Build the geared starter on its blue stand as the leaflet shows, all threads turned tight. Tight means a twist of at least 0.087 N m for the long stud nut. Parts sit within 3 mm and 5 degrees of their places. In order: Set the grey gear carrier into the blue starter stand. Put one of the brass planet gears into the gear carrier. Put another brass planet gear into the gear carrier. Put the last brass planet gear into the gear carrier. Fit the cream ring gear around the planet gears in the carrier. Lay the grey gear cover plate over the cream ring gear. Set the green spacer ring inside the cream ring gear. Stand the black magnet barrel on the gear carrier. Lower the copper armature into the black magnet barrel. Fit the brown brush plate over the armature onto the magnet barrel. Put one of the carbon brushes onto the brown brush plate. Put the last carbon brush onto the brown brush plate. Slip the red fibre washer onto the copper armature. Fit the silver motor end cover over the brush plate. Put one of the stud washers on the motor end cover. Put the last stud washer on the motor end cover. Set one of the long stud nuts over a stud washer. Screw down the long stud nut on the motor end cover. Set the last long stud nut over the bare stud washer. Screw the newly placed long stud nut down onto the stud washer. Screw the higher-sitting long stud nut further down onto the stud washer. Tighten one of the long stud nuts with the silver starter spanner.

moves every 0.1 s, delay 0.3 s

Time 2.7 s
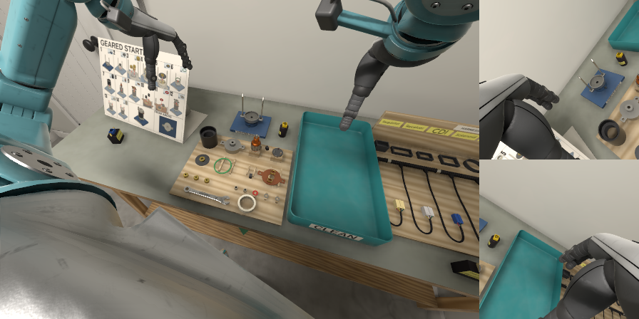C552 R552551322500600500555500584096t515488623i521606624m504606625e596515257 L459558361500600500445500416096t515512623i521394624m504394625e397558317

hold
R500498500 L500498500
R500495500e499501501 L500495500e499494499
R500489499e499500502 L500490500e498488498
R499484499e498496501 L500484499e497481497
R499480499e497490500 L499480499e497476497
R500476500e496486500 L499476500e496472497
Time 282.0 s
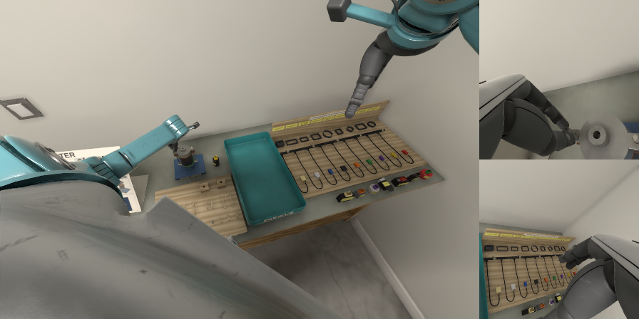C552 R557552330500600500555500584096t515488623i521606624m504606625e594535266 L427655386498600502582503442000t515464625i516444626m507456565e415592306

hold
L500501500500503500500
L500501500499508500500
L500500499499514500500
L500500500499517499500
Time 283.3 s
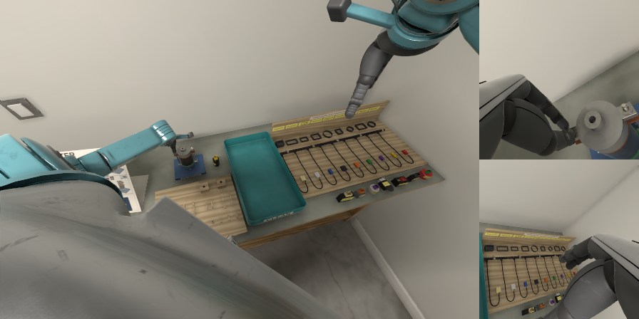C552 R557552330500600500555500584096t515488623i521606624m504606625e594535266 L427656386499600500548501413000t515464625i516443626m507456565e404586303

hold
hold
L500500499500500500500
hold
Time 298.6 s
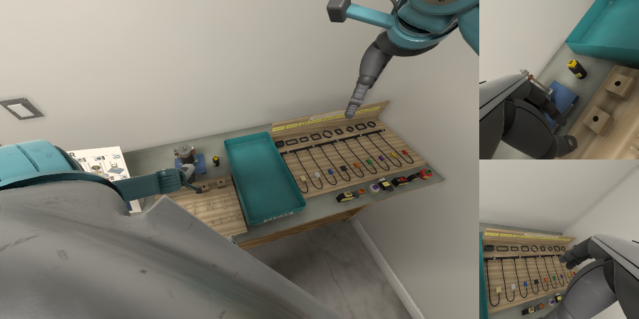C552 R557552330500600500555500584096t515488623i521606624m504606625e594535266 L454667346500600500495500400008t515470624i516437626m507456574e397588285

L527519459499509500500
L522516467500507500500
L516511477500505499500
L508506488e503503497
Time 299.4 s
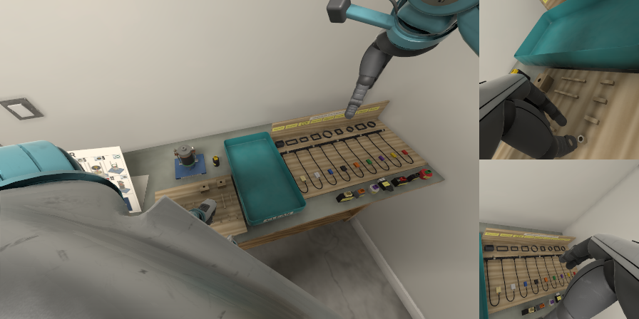C552 R557552330500600500555500584096t515488623i521606624m504606625e594535266 L473680317500600500475500403008t515470624i516437626m507456574e406598269

L500504500
L500512501
L500518501500499500500
L500519500
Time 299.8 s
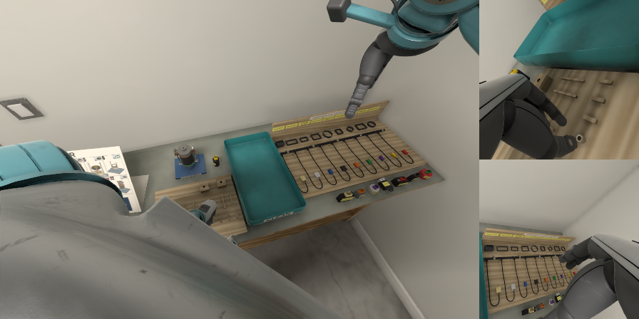C552 R557552330500600500555500584096t515488623i521606624m504606625e594535266 L473680317500600500475500403008t515470624i516437626m507456574e406598270

L500516500
L500512500
L499507500
hold
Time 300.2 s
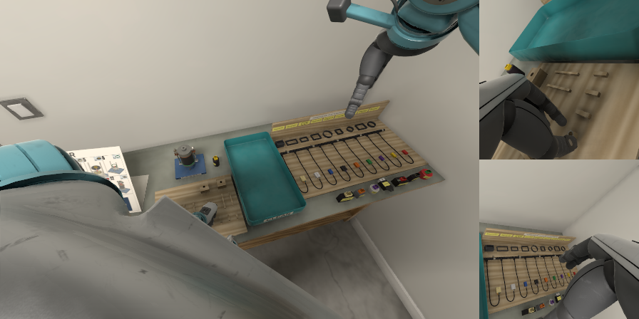C552 R557552330500600500555500584096t515488623i521606624m504606625e594535266 L473687317500600500476500403008t515470624i516437626m507456574e409601268

hold
Lt500498500i500503500
Lt500496500i500505500
Lt500496500i500506500
Lt500496500i501507499
L500501499t500496500i501508499
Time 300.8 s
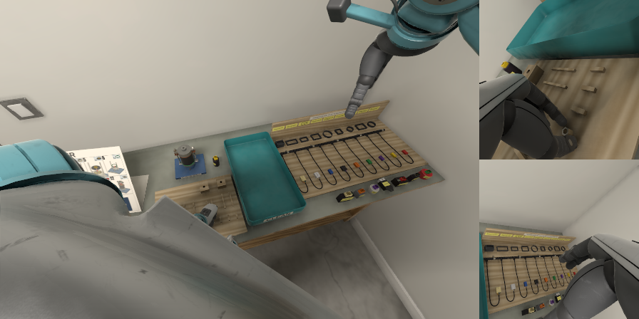C552 R557552330500600500555500584096t515488623i521606624m504606625e594535266 L473690317500600500476500403008t515470624i516437626m507456574e411602268

Lt500496500i501507499
Lt500499500i500503499
Lt500496498i501506497m500500498
Lt500494498i501507497m500500497
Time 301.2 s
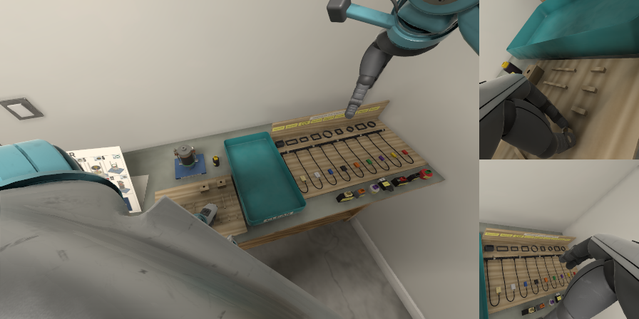C552 R557552330500600500555500584096t515488623i521606624m504606625e594535266 L473690317500600500476500403001t515465624i516442626m507456574e411602268

Lt500493498i501508498m500500497
Lt501493498m500500497
Li501507498m500500497
Lm500500497
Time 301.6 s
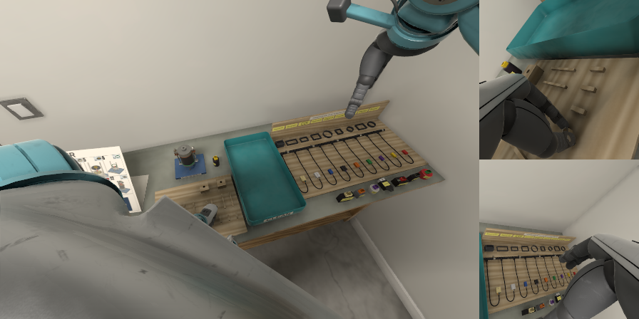C552 R557552330500600500555500584096t515488623i521606624m504606625e594535266 L473690317500600500476500403000t515465624i516444625m507456573e411602268

hold
L500498501m500500497
L499494503500499500500
L496488512500495500500
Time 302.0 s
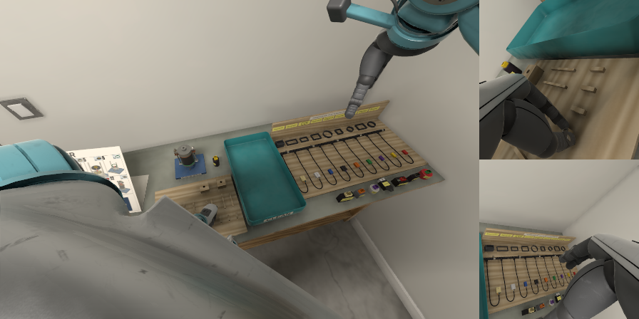C552 R557552330500600500555500584096t515488623i521606624m504606625e594535266 L473690317500600500476500403000t515465624i516444626m507456569e411602268

L491483525500489500500m500500497
L487479536500484500500
L485477542501481500500e501500515
L485476544501480501500
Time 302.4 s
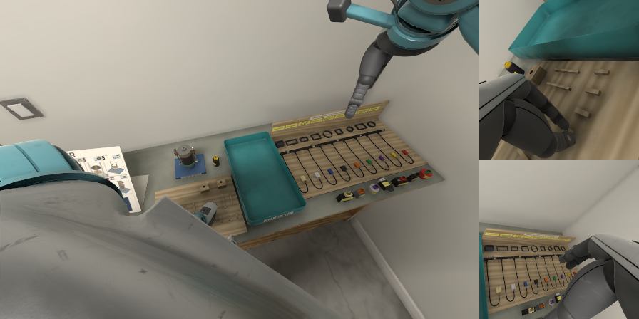C552 R557552330500600500555500584096t515488623i521606624m504606625e594535266 L472687319500600500479500402000t515465624i516444626m507456567e410601269

L485475544501480501500
L485475544501480500500
L484475544501480500500
L484475544501480501500
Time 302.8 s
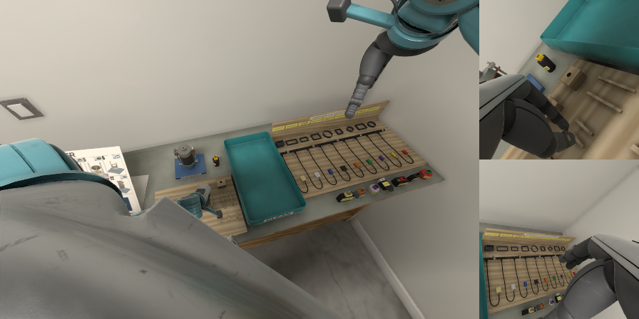C552 R557552330500600500555500584096t515488623i521606624m504606625e594535266 L467678335500600501504501400000t515465624i516444626m507456564e410601274

L484475544501480501500e515503525
L485476543500480500500e517502528
L484476543500480500500e519501529
L485475544501480501500e522499531
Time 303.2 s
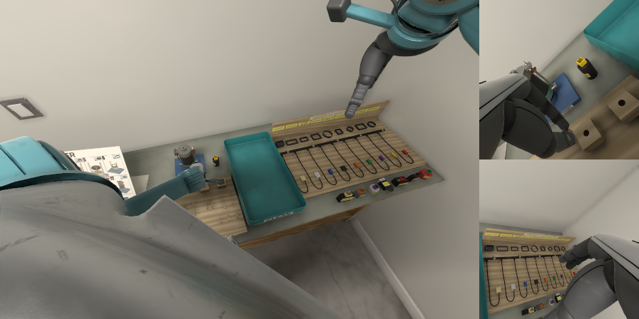C552 R557552330500600500555500584096t515488623i521606624m504606625e594535266 L460668354499600502533502405000t515465624i516444626m507456564e415603281

L485475544501480501500
L485476544501480501500
L485477543501480500500
L487488535501484500500
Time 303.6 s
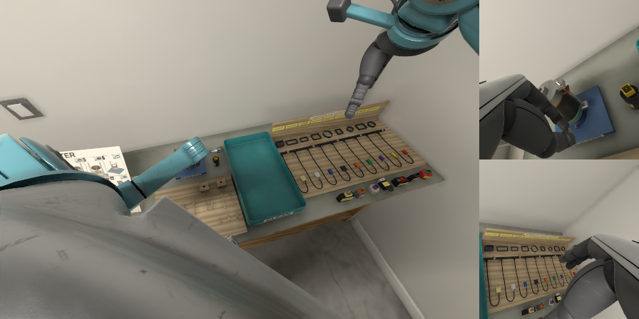C552 R557552330500600500555500584096t515488623i521606624m504606625e594535266 L453657372498600502558502419000t515465624i516444626m507456564e423603293

L492507521501491501500
L497516508500496501500
hold
L500503500
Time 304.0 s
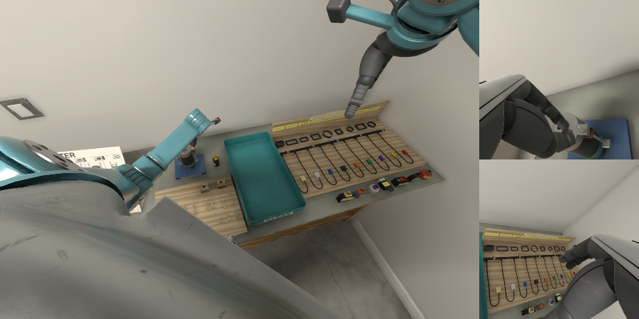C552 R557552330500600500555500584096t515488623i521606624m504606625e594535266 L447649389498600502578503438000t515465624i516444626m507456564e433600307

hold
hold
hold
L500502500
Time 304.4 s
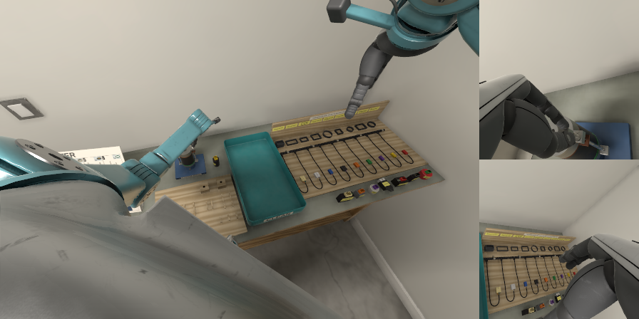C552 R557552330500600500555500584096t515488623i521606624m504606625e594535266 L447653391497600502580503441000t515465624i516444626m507456564e436599309

L499504500501500500500
L500505500
L500505500
L500505500
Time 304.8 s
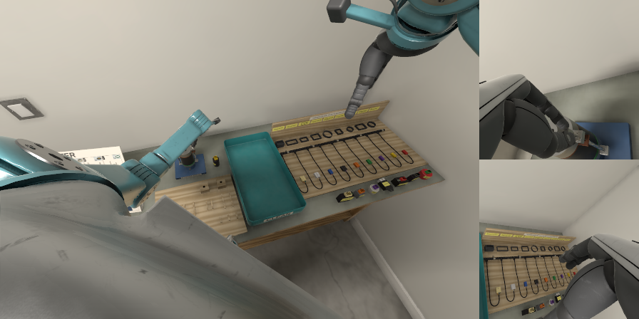C552 R557552330500600500555500584096t515488623i521606624m504606625e594535266 L447654391497600502580503441000t515465624i516444626m507456564e436600309

L500505500
hold
hold
L499501500
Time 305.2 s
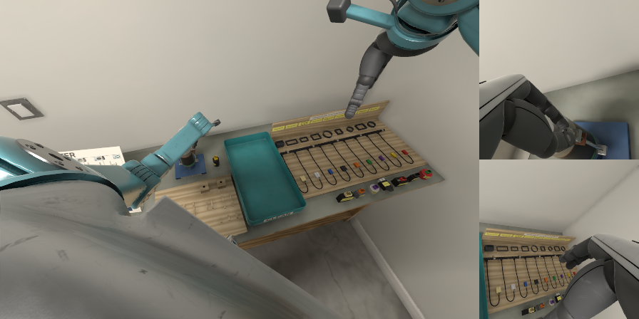C552 R557552330500600500555500584096t515488623i521606624m504606625e594535266 L446656391497600503580504441000t515465624i516444626m507456564e436600309

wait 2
L500501500499504500500
L500501500499509500500
L499501500499514499500
L499501500500517499500
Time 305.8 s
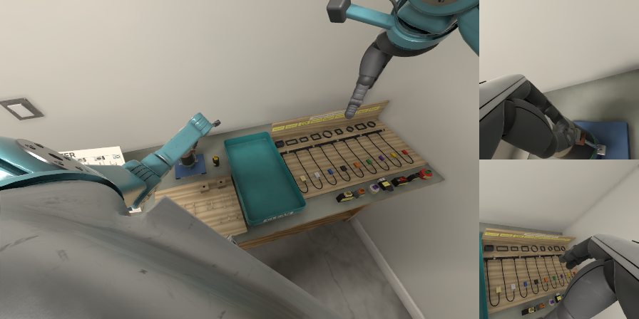C552 R557552330500600500555500584096t515488623i521606624m504606625e593535266 L446656392497600502580504440000t516465624i516444625m507456564e437600309

L499501500500519499500
L500501500499519500500e477495495
L500501500499519499500
L500501500499520499500
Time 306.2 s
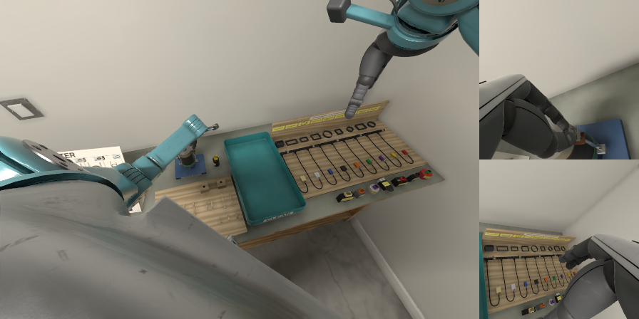C552 R557552330500600500555500584096t515488623i521606624m504606625e594535266 L446657392498600502566503425000t516465624i516444625m507456564e431600307

L499501499499520499500
L500500500499519499500
L500500500499515500500
L499501500499511500500
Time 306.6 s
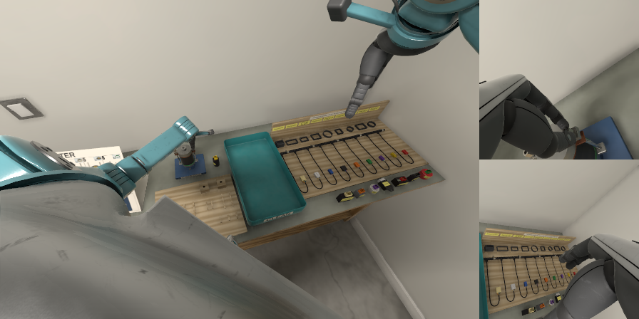C552 R557551330500600500555500584096t515488623i521606624m504606625e594535266 L447656392499600501542501409000t516465624i516444625m507456564e423597305

hold
hold
hold
Lt500497499i501503499
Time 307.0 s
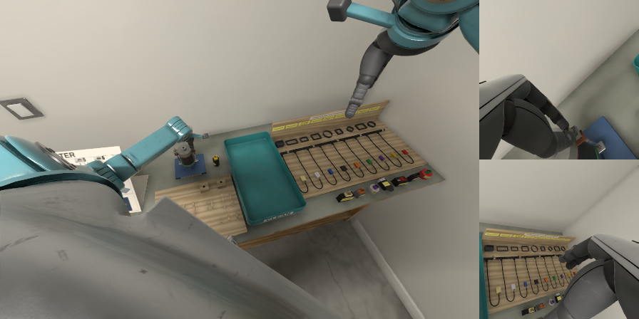C552 R557551330500600500555500584096t515488623i521606624m504606625e593535266 L446656392500600500524500403000t517465624i516444626m507456564e417594305

Lt500499500i500499500
Lt500501500
Lt500502500i500498500
L500500500t500502500i500499500
hold
hold
Lt500499500
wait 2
L498501500501501499500
L495501498
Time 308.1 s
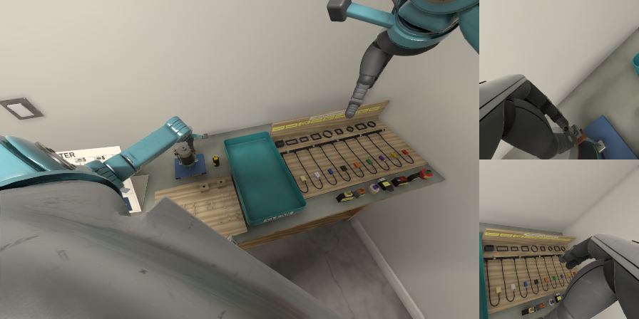C552 R557551330500600500555500584096t515488623i521606624m504606625e594535266 L446656391500600500524500403003t517466624i516441626m507456564e417594305

L495501491
L498500487i499498500m500500502
L502501492t499500500
L505500502
L507500506i500500499m500500502
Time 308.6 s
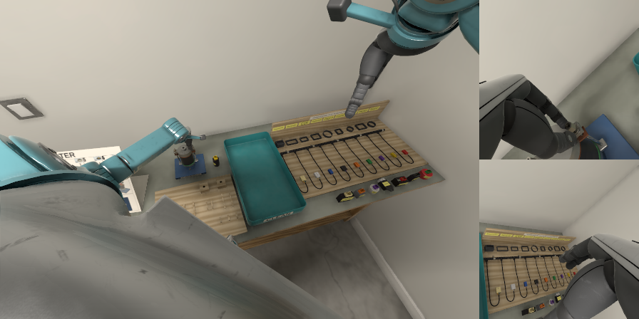C552 R557551330500600500555500584096t515488623i521606624m504606625e594535266 L445657390501600501523500403002t517466624i516441626m507456564e415594303

L508500505
L510500503i500501499
L510501500
L510500497i500504499
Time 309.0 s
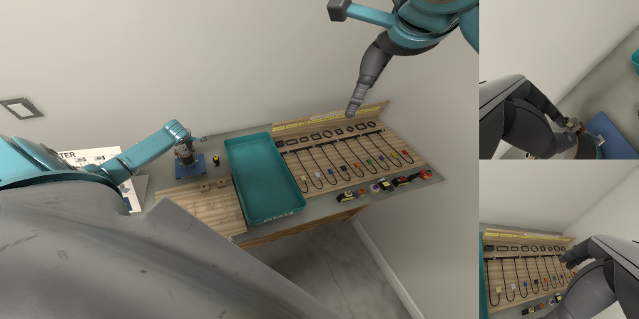C552 R557551330500600500555500584096t515488623i521606624m504606625e594535266 L446657389500600501523500403004t516466624i515438626m507456566e415594303

L508500498i501505499
L502500510i501506499
L495500522
L493500517i500500501m500500502
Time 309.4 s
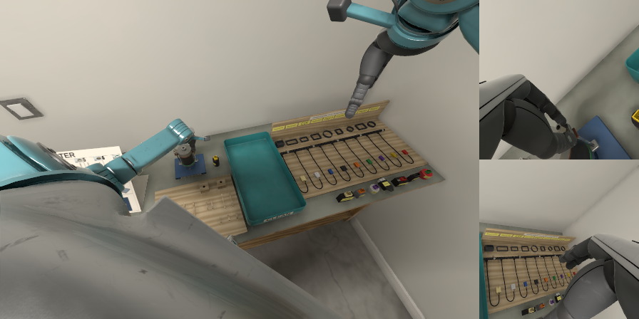C552 R557551330500600500555500584096t515488623i521606624m504606625e594535266 L449657390501600501523500403005t516466624i515436626m507456567e417595303

L494501503t499500500
L494500495
L492500494t498501500i500499500m499500502
L491501497
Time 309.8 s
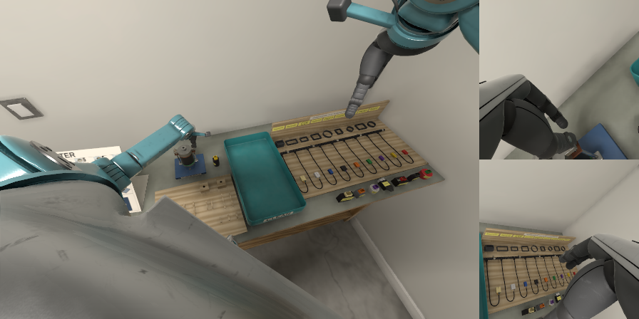C552 R557551330500600500555500584096t515488623i521606624m504606625e593535266 L449657395501600500523500403003t516466624i516441625m507456568e420595307

L489501500t495502500m500500502
L487501502t493501500
L487500501t491499500m500501501
L493500489t490495499
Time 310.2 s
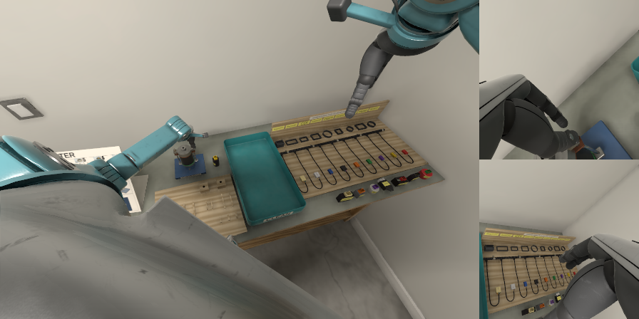C552 R557551330500600500555500584096t515488623i521606624m504606625e593535266 L447657394501600501523500403004t520467624i516440626m506456570e418594306

L502500479t493492498
L506501483t500497499m500500501
L507500497t503499500m500500502
L507500505
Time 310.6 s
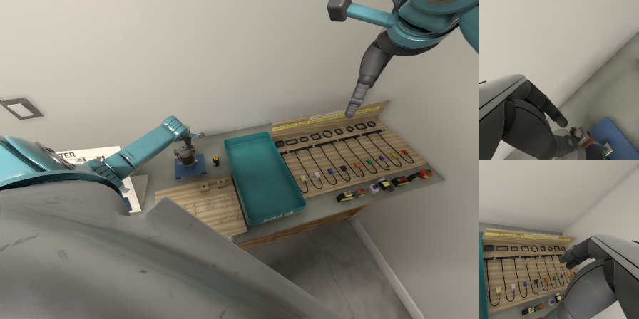C552 R557551330500600500555500584096t515488623i521606624m504606625e594535266 L444657392501600501523500403006t513469625i516439626m506457572e416594304

L508500506t503501500
L510500504i500502499
L510500500i500503499
L510500497i500504498
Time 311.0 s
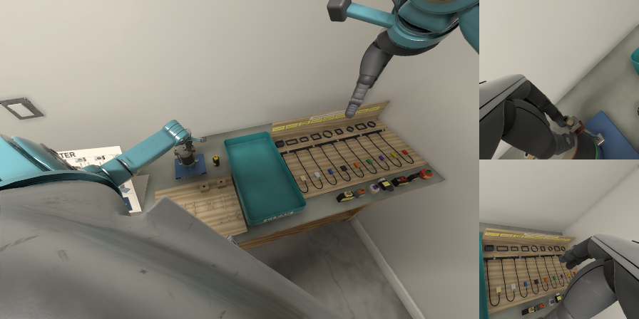C552 R557551330500600500555500584096t515488623i521606624m504606625e594535266 L446657389500600501523501403004t514467624i515438626m506457573e415595302

L508500498i501505498
L502501510
L496500522i500504499
L494500517i500500501
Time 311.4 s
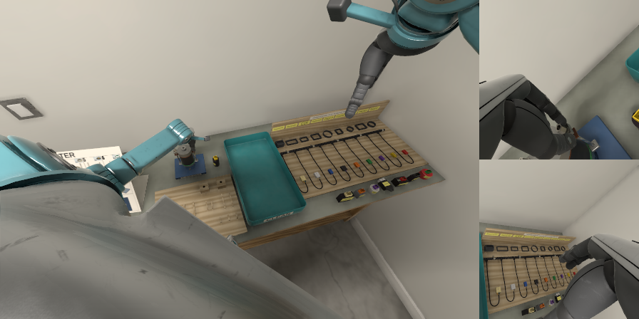C552 R557551330500600500555500584096t515488623i521606624m504606625e593535266 L449657390501600501523501403005t515467624i515436626m506457574e417596303

L494500503i500499501
L493500495i500498501e491496497
L492500494
L491501496t496500500
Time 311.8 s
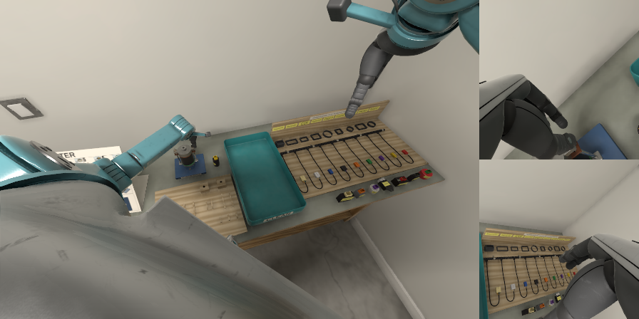C552 R557551330500600500555500584096t515488623i521606624m504606625e593535266 L449657395501600500523500403003t516467624i516441624m506457574e420595307

L490501499
L488500502t493499500
L488500502t492497500
L495500491t493493499
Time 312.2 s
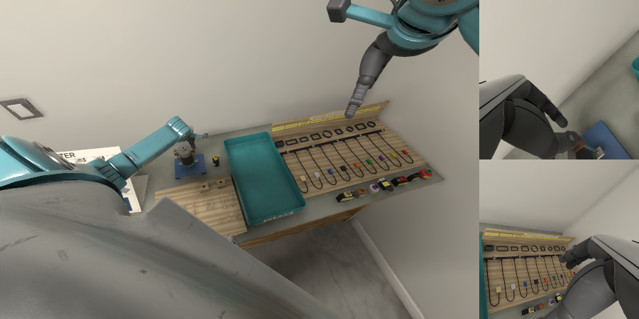C552 R557552330500600500555500584096t515488623i521606624m504606625e593535266 L447657394501600501523500403004t520468624i516440625m506457574e417594306

L503501479t497494499
L507500483t502498499
L507500497t503500500
L507500505t503501500
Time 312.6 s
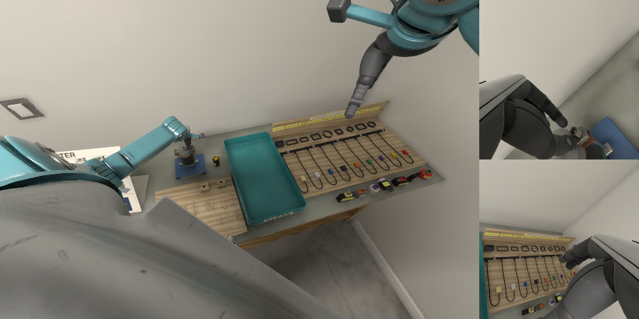C552 R557552330500600500555500584096t515488623i521606624m504606625e594535266 L444658392501600500523500403004t512468625i516440625m506457574e416593305

L508501506i500501500
L510500503t501501500
L510500499
L510500497i500504499
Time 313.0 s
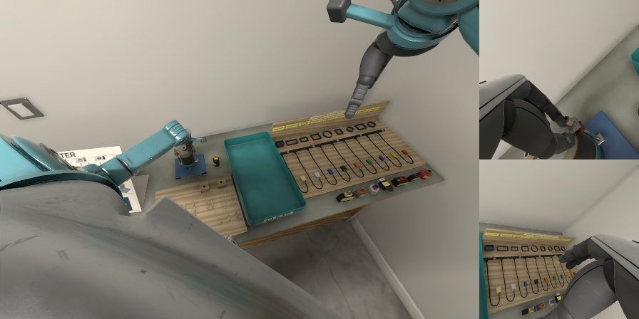C552 R557552330500600500555500584096t515488623i521606624m504606625e594535266 L446658389500600501523501403003t514466624i515438626m506457574e415594303

L509501498
L502501510i501506498
L496500522
L493499517i500501500
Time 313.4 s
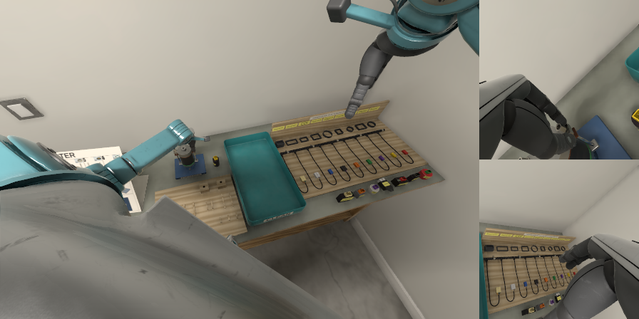C552 R557552330500600500555500584096t515488623i521606624m504606625e594535266 L449658390501600501523501403005t515467624i515436626m506457574e417595303

L494500503i500498501m500500501
L493500495
L492500494t498500500
L491501497
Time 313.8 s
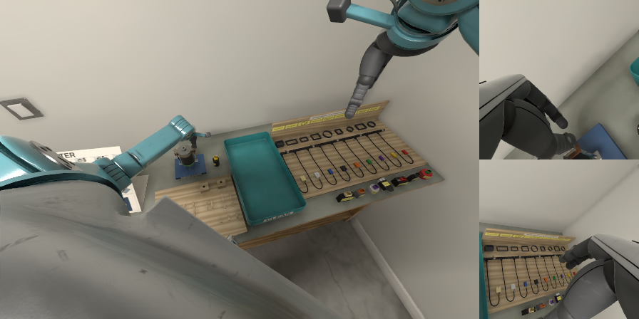C552 R557552330500600500555500584096t515488623i521606624m504606625e593535266 L449658395501600500523500403003t516467624i516442625m506457574e420595307

L490501500t494501500
L488501502t493499500
L488500502t492497499
L494500490t493493499
